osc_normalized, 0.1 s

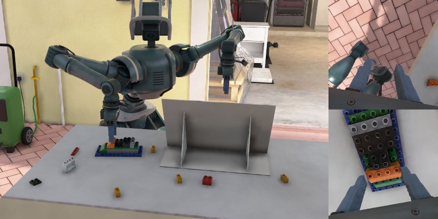R 220 -450 73, 0 0 -100, 63 -77 0, 62. L 388 139 173, 0 0 -100, 61 -80 0, 40. Base. Camera 1402 -1508 737, -61 72 -33, 76 65 1

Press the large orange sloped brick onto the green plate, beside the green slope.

[-0.001, -0.002, -0.015, 0.000, -0.001, 0.005, -0.12, 0.000, 0.000, 0.000, 0.000, 0.000, 0.000, 0.28, 0.000, 0.000, 0.000]
